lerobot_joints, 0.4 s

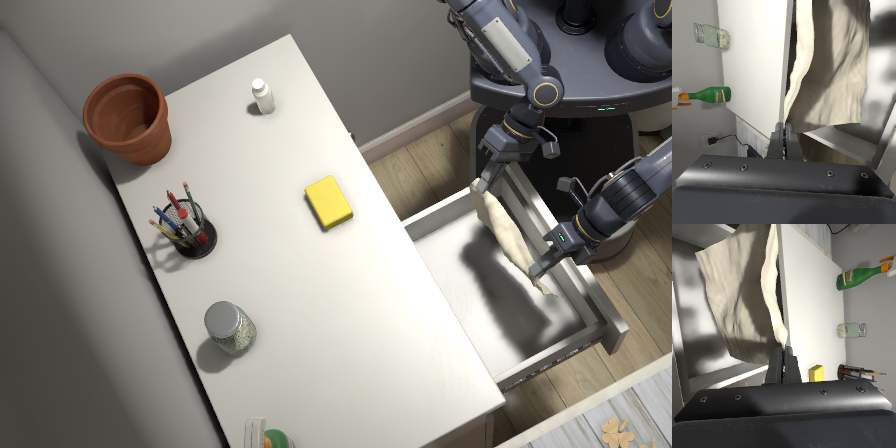R joints -15 18 15 126 97 -66 46, 441 -201 1036, 57 -47 -67, 35 -60 72, 2. L joints 4 57 49 76 134 -36 -104, 611 -103 1039, 35 -63 -69, -34 60 -72, 2. Torso joints 523. Camera 1191 -208 2643, -38 -16 -91, -6 99 -14
{"right_j1.pos": -15.3, "right_j2.pos": 18.2, "right_j3.pos": 15.4, "right_j4.pos": 126.1, "right_j5.pos": 96.7, "right_j6.pos": -65.6, "right_j7.pos": 46.0, "right_grip.pos": 2, "left_j1.pos": 4.0, "left_j2.pos": 57.0, "left_j3.pos": 48.7, "left_j4.pos": 75.8, "left_j5.pos": 134.0, "left_j6.pos": -36.4, "left_j7.pos": -104.2, "left_grip.pos": 2, "t1.pos": 522.8}

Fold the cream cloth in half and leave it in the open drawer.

{"right_j1.pos": -15.3, "right_j2.pos": 18.2, "right_j3.pos": 15.4, "right_j4.pos": 126.1, "right_j5.pos": 96.8, "right_j6.pos": -65.5, "right_j7.pos": 45.9, "right_grip.pos": 0, "left_j1.pos": 3.9, "left_j2.pos": 57.0, "left_j3.pos": 48.6, "left_j4.pos": 75.7, "left_j5.pos": 134.0, "left_j6.pos": -36.5, "left_j7.pos": -104.2, "left_grip.pos": 0, "t1.pos": 522.8}
